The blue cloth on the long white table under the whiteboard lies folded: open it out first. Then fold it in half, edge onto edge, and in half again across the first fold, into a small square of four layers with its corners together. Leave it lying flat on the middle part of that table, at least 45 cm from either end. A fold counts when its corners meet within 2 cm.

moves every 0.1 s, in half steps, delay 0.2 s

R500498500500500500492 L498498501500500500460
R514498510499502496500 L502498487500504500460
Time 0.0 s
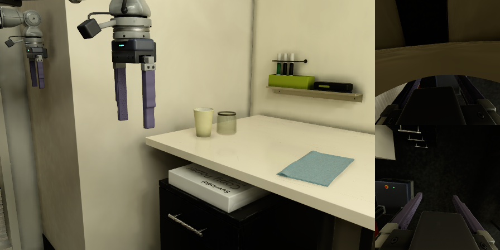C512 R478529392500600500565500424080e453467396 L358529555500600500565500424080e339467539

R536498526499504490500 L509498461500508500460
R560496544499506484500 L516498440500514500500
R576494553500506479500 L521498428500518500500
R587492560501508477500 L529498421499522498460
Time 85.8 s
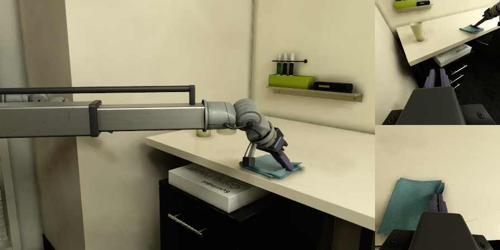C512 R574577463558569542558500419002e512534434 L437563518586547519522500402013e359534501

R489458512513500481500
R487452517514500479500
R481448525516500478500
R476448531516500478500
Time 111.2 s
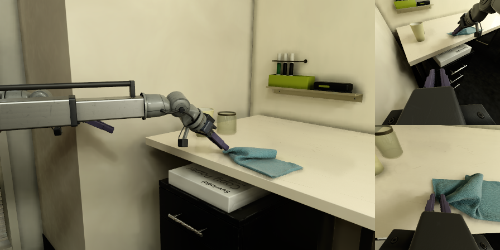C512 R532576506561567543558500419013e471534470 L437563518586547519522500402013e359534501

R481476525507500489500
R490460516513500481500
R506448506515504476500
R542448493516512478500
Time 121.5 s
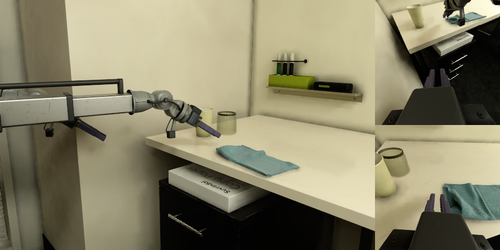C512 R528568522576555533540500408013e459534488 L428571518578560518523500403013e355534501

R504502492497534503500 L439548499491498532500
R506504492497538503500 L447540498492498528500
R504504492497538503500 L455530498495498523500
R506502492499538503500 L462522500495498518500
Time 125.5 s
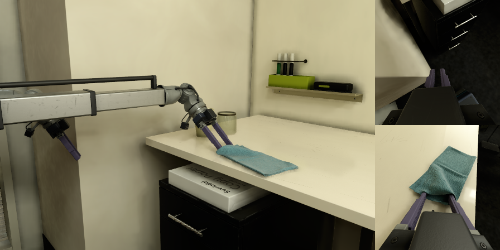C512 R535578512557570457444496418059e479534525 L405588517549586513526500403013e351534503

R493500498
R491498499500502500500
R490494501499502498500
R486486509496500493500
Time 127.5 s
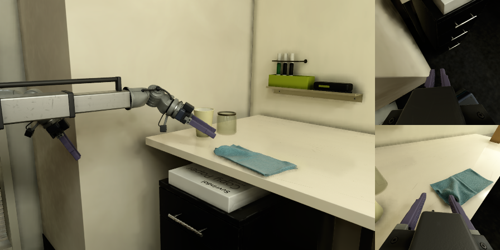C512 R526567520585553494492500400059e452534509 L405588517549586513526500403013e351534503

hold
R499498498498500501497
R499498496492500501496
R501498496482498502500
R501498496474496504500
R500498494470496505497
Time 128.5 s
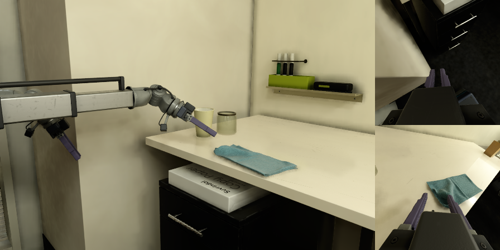C512 R526567518583553482496473404049e454534514 L405588517549586513526500403013e351534503

R501498491464498512500
R499498492466496513497
R499500492467496515500
R499500492466496517497
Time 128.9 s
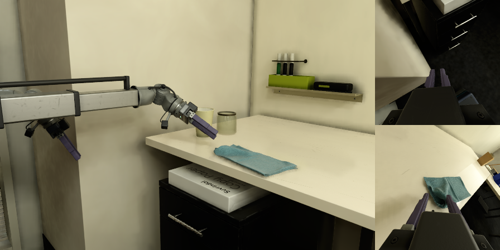C512 R526568516578554468503446416043e458534520 L405588517549586513526500403013e351534503

R501498491466496517500
R501498491468496517497
R499498492470496518500
R499500492469494521497
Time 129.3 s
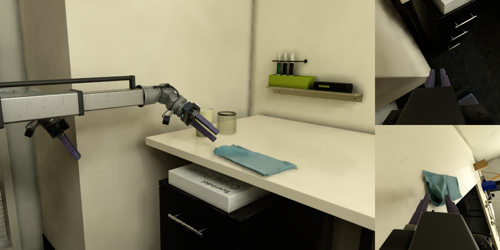C512 R527568514573554458513430430037e461534524 L405588517549586513526500403013e351534503

R501500491471496522500
R501500491473496521497
R500498494477496520500
R500498494480496517497
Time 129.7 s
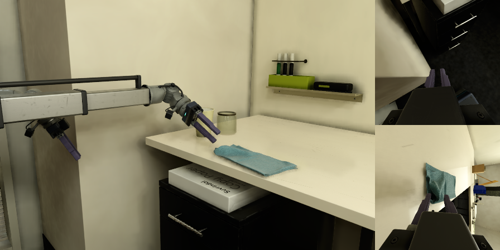C512 R527568513566555449527419447031e465534529 L405588517549586513526500403013e351534503

R500498494483498514500
R499498496489498510500
R499498498494500506500
hold
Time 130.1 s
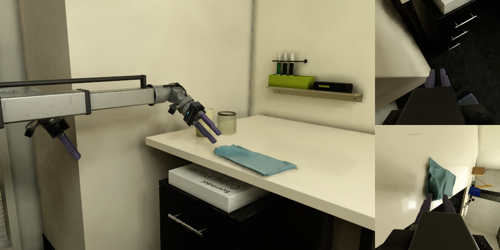C512 R527568511560555443539417460028e470534532 L405588517549586513526500403013e351534503

hold
hold
R503502495503500501500
R507508489503498503500
R512510486504500505500
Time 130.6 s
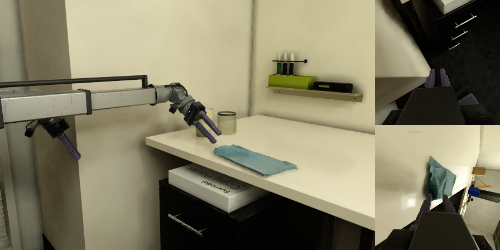C512 R527569511559556442539417461028e470534532 L405588517549586513526500403013e351534503

R513512483506500506500
R515512482506500504500
R517508480506500504500
R513506483
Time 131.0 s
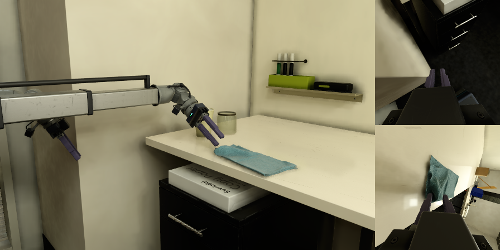C512 R529571509557559444542420458028e473534529 L405588517549586513526500403013e351534503

R512504484503500503500
R510502486
R509500489
hold
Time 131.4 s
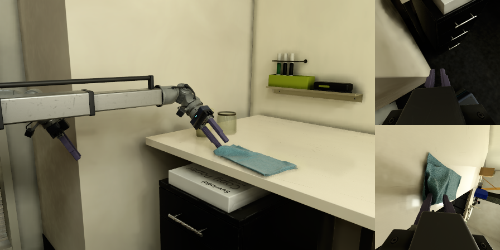C512 R533573504556563446545422456028e478534524 L405588517549586513526500403013e351534503

hold
R498498501
R498498501500500500500
hold
R500498500
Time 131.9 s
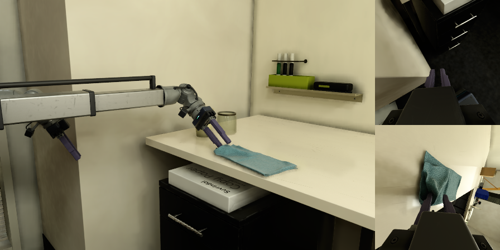C512 R534573503555563446545423456028e478534523 L405588517549586513526500403013e351534503

R500498500500500500497
R500498500500500500496
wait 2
R497496499500500500497
hold
R498498501500500500497
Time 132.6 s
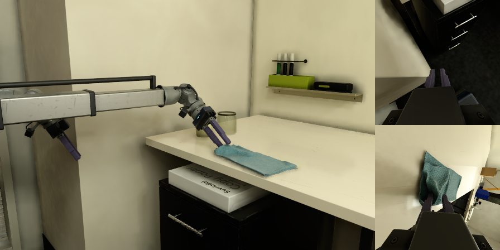C512 R534573503555563446545423456021e478534523 L405588517549586513526500403013e351534503

hold
R500498500500500500497
hold
R500496500500500500497
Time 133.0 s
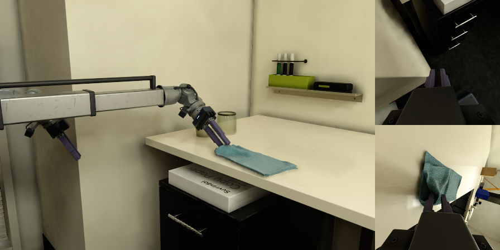C512 R534573503555563446545423456015e478534523 L405588517549586513526500403013e351534503

hold
R498496501500500500497
hold
R497498499500500500497
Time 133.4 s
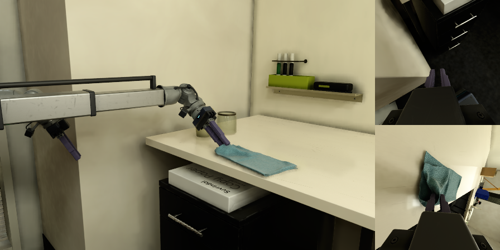C512 R534573503555563446545423456007e479534523 L405588517549586513526500403013e351534503

hold
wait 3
R498496501
R495494504499500498500
R490490509497500497500
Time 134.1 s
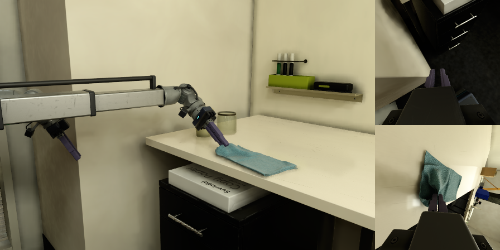C512 R534573503555563446545423456002e478534523 L405588517549586513526500403013e351534503

R485486513496500495500
R483486514496500495500
R483484512494500496500
R483484512494500496500
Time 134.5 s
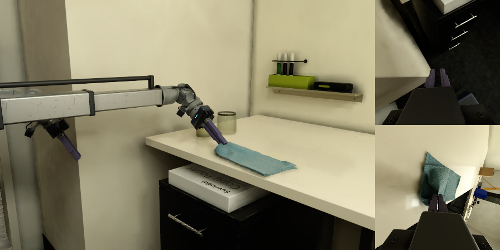C512 R532572505557561445544421457002e476534525 L405588517549586513526500403013e351534503

R485486511496500495500
R487488511496500495500
R488488508
R489490506497500497500
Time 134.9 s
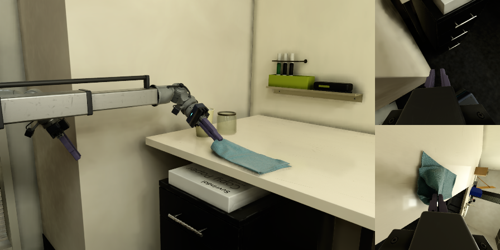C512 R529570508559557443541418460002e472534528 L405588517549586513526500403013e351534503

hold
R498496501
hold
hold
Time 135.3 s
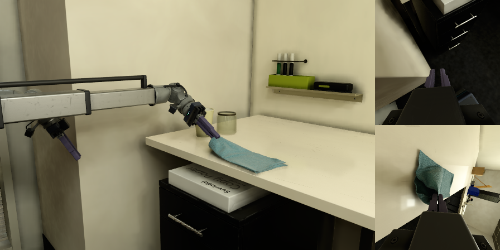C512 R527568509560555442539417461002e470534530 L405588517549586513526500403013e351534503

R505504496503500503500
R510512493506500506500
R515516489506500506500
R517514486506500506500
R515512487506500506500
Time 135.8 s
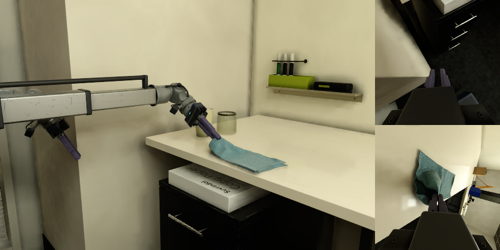C512 R528570508559557443541418460002e471534529 L405588517549586513526500403013e351534503

R510508491506500504500
R505504496
hold
hold
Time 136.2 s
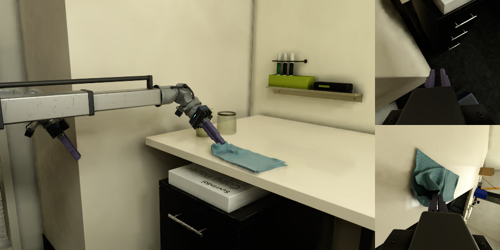C512 R531573506556562445544422456002e476534525 L405588517549586513526500403013e351534503

hold
R497498499500500500522
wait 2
R500496500
hold
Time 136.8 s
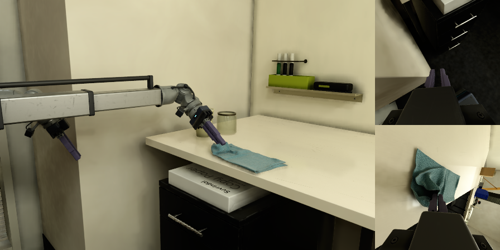C512 R531573505556563446545422456008e476534525 L405588517549586513526500403013e351534503

hold
hold
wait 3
R495496504
R489492510497500499500
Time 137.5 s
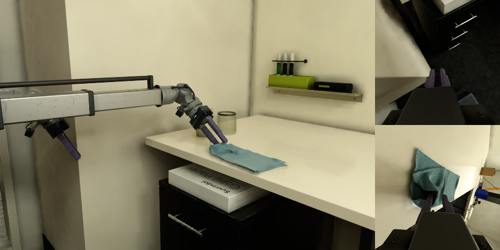C512 R531573505556563446545422456024e476534525 L405588517549586513526500403013e351534503

R481486519496500495500
R474480525494500494500
R470474531496496487500
R467466534499492477500
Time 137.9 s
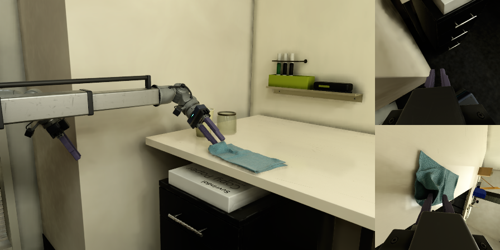C512 R529571508557560444543420458024e474534527 L405588517549586513526500403013e351534503

R468468531507490475500
R476476523515490474500
R484484516524488476500
R489488510527486479500
